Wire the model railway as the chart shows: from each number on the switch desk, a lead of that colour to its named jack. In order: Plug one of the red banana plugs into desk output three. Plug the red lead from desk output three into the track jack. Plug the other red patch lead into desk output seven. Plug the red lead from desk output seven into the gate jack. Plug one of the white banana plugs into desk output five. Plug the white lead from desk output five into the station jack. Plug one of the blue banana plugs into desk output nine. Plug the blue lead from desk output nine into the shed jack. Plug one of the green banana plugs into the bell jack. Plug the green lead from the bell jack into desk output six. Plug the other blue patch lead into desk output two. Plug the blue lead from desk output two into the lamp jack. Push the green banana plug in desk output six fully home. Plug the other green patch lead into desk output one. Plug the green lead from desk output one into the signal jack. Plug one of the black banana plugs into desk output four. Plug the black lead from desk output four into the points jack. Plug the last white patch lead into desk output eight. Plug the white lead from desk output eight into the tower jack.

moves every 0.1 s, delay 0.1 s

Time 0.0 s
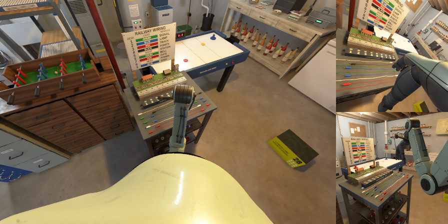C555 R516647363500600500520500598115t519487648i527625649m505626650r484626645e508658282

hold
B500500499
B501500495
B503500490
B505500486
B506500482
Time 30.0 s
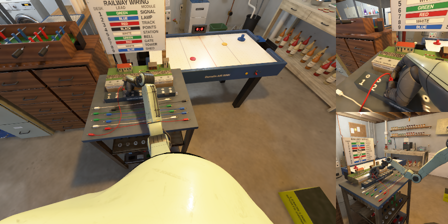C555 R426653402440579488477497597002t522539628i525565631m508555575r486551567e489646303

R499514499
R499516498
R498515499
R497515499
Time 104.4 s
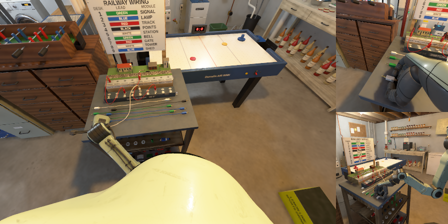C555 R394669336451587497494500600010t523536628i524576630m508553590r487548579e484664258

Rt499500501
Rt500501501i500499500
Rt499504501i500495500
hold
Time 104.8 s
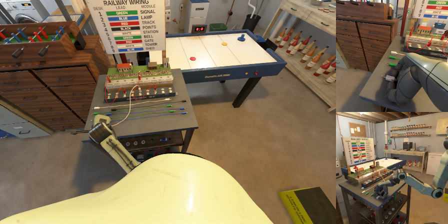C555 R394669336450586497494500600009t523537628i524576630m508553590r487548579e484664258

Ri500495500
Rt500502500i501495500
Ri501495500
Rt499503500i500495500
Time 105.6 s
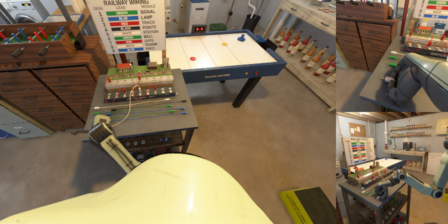C555 R394669336450586497494500600000t523541628i525567630m508553587r487548578e485664258

R500495501503499493500t502520490i504481488m500500496r500500497
R500487503505498487500t502519491i504482489m500500496r500500497
R502477508506497484500t501514494i503486492m500500496r500500497
R504469516506497484500i503487492m500500496r500501497
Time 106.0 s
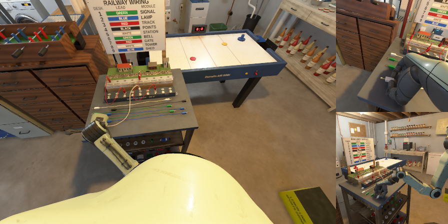C555 R395665337462592500492496600000t523542628i524567631m508553582r487548573e480663260

R506465525505498484500t502515493i503485491m500500496r500501497
R508464532505498483500t502516491i502483489m500500497r500501497
R510466536506497483500t502518490i500481487m500501497r500501497
R511469538506497484500t503519490i502480487r500501498
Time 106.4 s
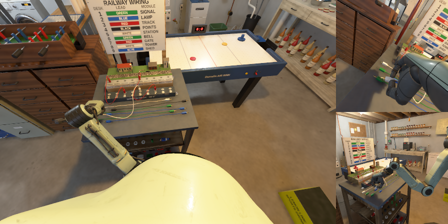C555 R399652347483598507487491599000t522542628i527567631m508553578r487550570e466655272

R512472540506498484500r500502498
R512474542506498484500t504519489
R512477542506498484500
R512479543507498484500
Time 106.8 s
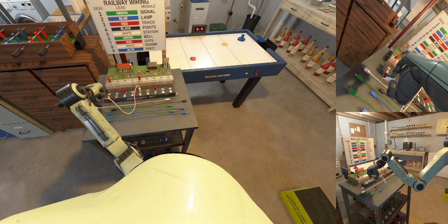C555 R406638368510598516479487597000t522542628i525568631m508554576r487552567e457645286

R512481544507497485500
R513483545507497485500
R513486546507497484500
R513489547507497484500
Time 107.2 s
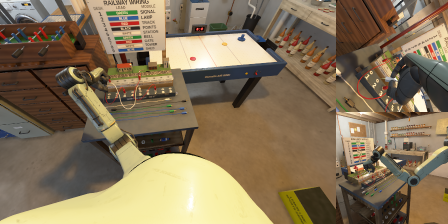C555 R413629388533591525472484595000t522542628i525568631m508554576r487552567e452635296

R513493547507497485500
R513498547507497485500
R513505546508497485500
R512513545508497485500
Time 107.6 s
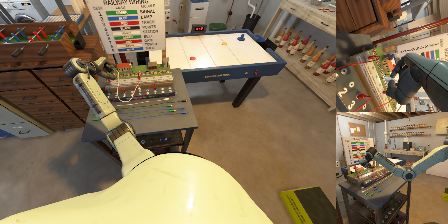C555 R420626410553578534464484592000t522542628i525568631m508554576r487552567e451627305

R510525538507496485500
R507534529507496485500
R504534517507496485500
R501528506507496486500
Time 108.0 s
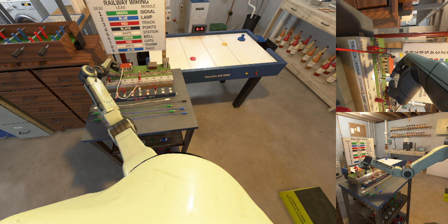C555 R425637426568560542457486589000t522542628i525568631m508554576r487552567e452624309

R499517500505497491500
R499507499t505518491i504481487
Rt505514493i503484490m500500499
Rt504510495i502488492r500500499
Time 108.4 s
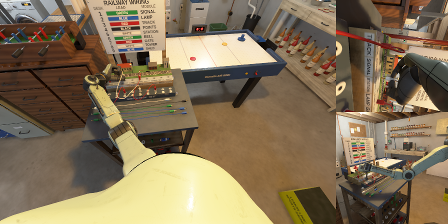C555 R425642427573549547453486587000t522542629i524568631m508554576r487552567e452626307

Rt502508496i502490494
hold
Rt501509496r500500501
R500500498
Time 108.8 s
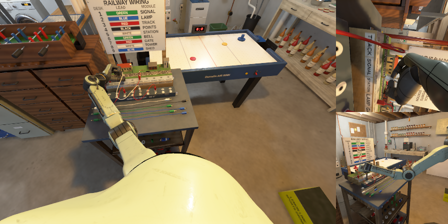C555 R425642427573549547453486587000t524541629i525567631m508554575r487552566e452626307

R501501495500500499500
R501502495
R501504497
R500505499
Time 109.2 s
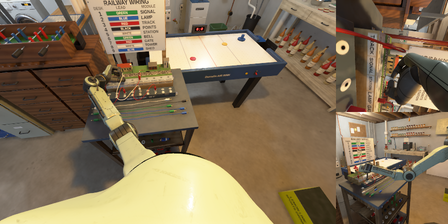C555 R425642425573549548453487587000t524541629i525567631m508554575r487552567e452628305

R500505500
R500503500
R500502500
Rt501511495i503489493m500500501
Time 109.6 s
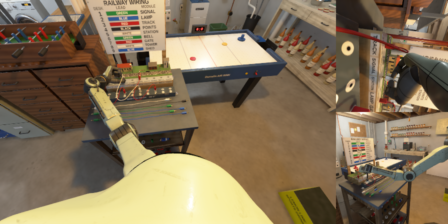C555 R425644425573549548453486587000t524541629i525567631m508554575r487552567e453628305

Rt500514493i503486492
Rt500516492i502484491
Rt501518491i502482490
R501503500t501521489i502480487
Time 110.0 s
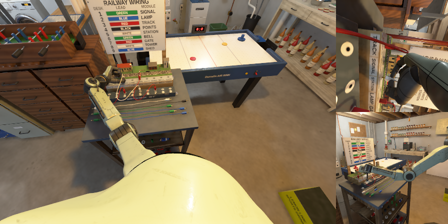C555 R425644425573549548453486587000t524542628i527567631m508554576r487552567e453628305

R501505501500501499500i503479486
R501507502t502521488
R500510503500500500500
R500512502
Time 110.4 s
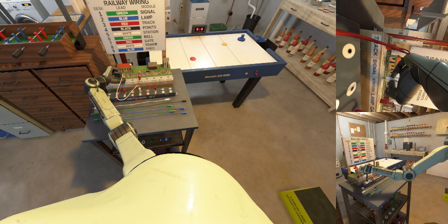C555 R425645426574548547453486587000t522542628i524568631m508554576r487552567e452627306

R501512501
R502513500
R503514501
R503513502
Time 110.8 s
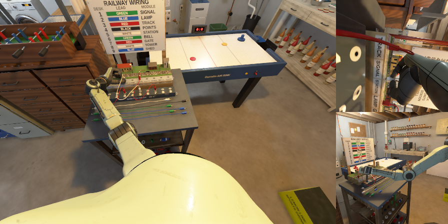C555 R424647427573548548453485587000t519543628i524568632m508554576r487552567e452627306

hold
hold
R501505501
R500501501
R500498501
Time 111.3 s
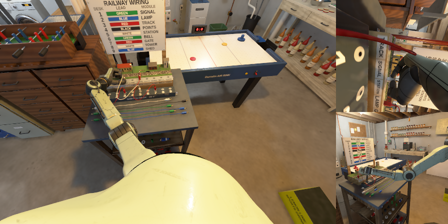C555 R425648427573549548453485587000t519543628i524568632m508554576r487552567e452627306

R500497500
R501497500
hold
hold
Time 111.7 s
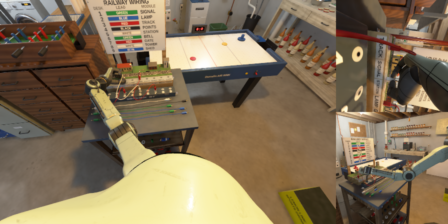C555 R425648426573549547453486587000t520543628i525568632m508554576r487552567e452627306

R500502500
R500505500
R500506500t504514493i503485490m500499503r500499503
Rt503503498i501498496m500500507r500497507
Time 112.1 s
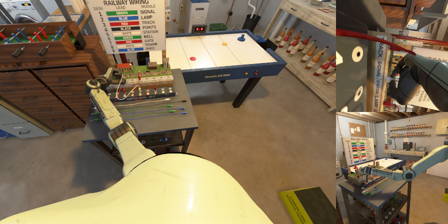C555 R425648427574548548453486587000t520543628i524568632m508554576r487552567e452627306

Rt502494500i498508498m500499512r500498507
Rt502492502i498510499m500499509r500499507
R500503500t502492502i498510501m500500503r500499506
Rt501497501i499503501m500500502
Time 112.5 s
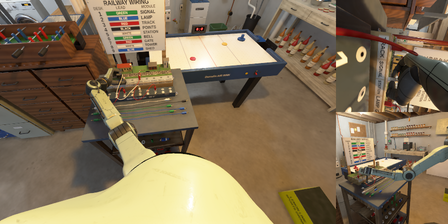C555 R425649426574548547453486587006t522538628i524574630m508552587r487549575e452627306

hold
R499499499i500499500
R492494496
R485485492t500501500
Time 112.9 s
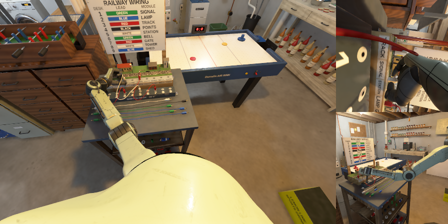C555 R424649426574548547453486587011t523535629i523578631m508552589r487548579e452627306

R483470490
R488460491
R503460490499501503500
R519468488498502506500
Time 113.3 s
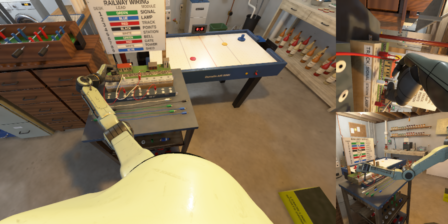C555 R419639423573548548453486587011t523536629i523578631m508552589r487548579e448624305

R533483485498503507500
R541497482498503507500
R544506480497504507500
R546509479497504507500
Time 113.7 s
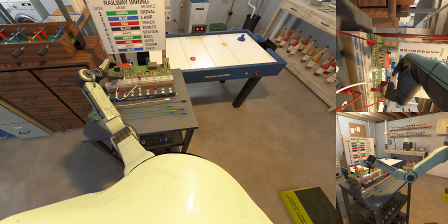C555 R430629416569557544457483589010t523536629i523578631m508552589r487548579e455633302

R547511478497504507500
R547512478497504508500
R547512478497504508500
R547512478497504507500
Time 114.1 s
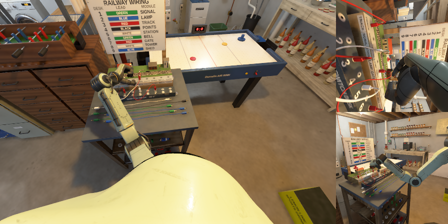C555 R450633406563567539463482591010t523536629i523578631m508552589r487548579e467644296

R547512478497504507500
R547512478497504508500
R548512478497504508500
R548512478497504507500
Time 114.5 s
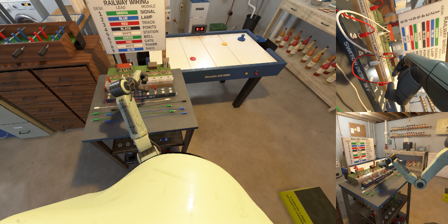C555 R468638397557574535468481593010t523536629i523578631m508552589r487548579e480653289

R547512478497504507500
R546511478497504508500
R546511478497504508500
R546511478497503508500
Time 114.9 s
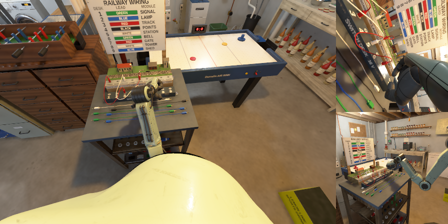C555 R491644385548583528476481595010t523536629i523578631m508552589r487548579e491659280

R546511478497503507500
R546511478498504507500
R545511478498503505500
R544511478
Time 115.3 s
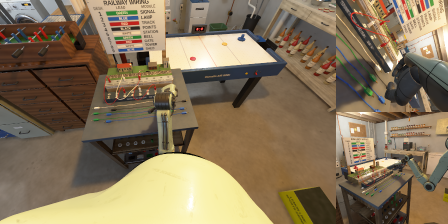C555 R511649375538589523483482597010t523536629i523578631m508552589r487548579e501662272

R539514481
R530518485
R518514491
hold
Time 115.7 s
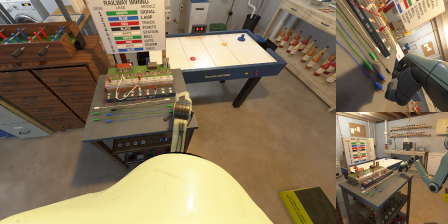C555 R528656366537590522484483597010t523536629i523578631m508552589r487548579e505665262

R500501500
hold
Ri500499500
R498506500500500504500t500500499i501498499
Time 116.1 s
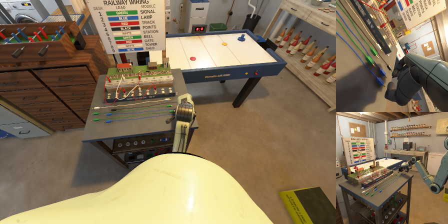C555 R529657365537590522484483597010t523536629i523578631m508552589r487548579e505665260

R494513499499500509500i500499500
R495516498498501511500t500500499i500499499
R498516499498501512500t500503499i500497499m500500498r500500498
R499513500499501510500t500501500i500499500m500500501r500500501
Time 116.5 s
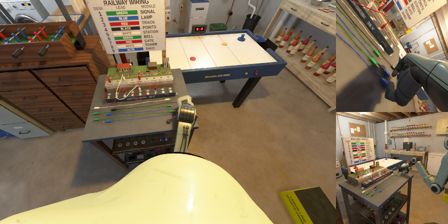C555 R527662365527594520486483598010t523536628i524576630m508552589r487548579e506665258

R500509499499501508500i500501501m500500501r500500501
R501505495499500505500
R501502490
R501501486
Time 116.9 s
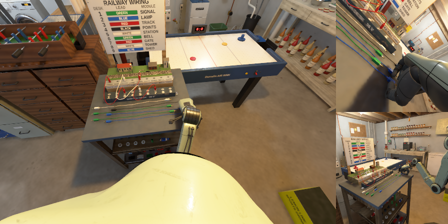C555 R527667364516597518489483598008t523537628i524576631m508552590r487548580e506666257

R502500485
R502500485
R502500486500500500500
R501500490
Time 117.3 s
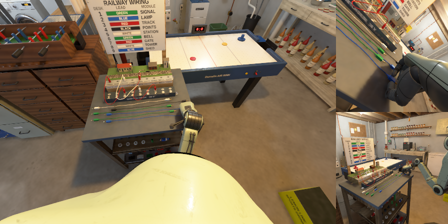C555 R527667358515597519489483598009t523537628i524577631m508552590r487548580e505666252

R501500494t500499501
R500501498499501495500
R499501500498503488500
R498501501497504485500
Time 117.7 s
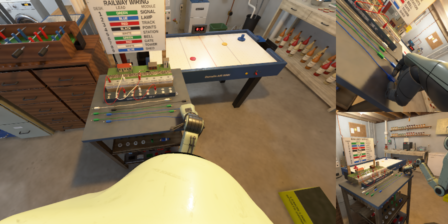C555 R528667354519597518489483598009t522536629i524577631m508552590r487548580e504667249

R498501501497504484500
R498501501497504483500
R498501501497504483500
R498502502497504484500
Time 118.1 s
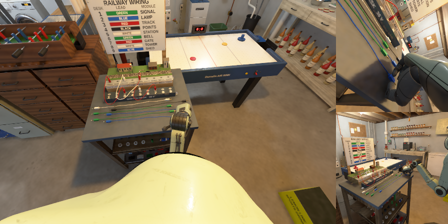C555 R528667355543590512493490599010t522536629i524577631m508552590r487548580e503667248

R499502502497504484500
R499502501497504484500
R498502501498504484500
R498502502497504484500
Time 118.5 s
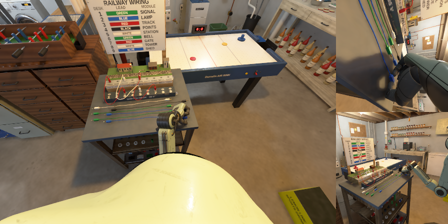C555 R528667355564577504497496600009t522536629i524577631m508552590r487548580e502666249

R499503502497504484500
R499503501498502488500
R500502500t500500499
hold
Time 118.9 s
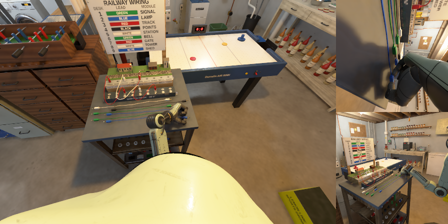C555 R528667355579561499502500600009t522536629i524576630m508552590r487548580e500666250

hold
Rt500504500i500496500
Ri500495500
hold
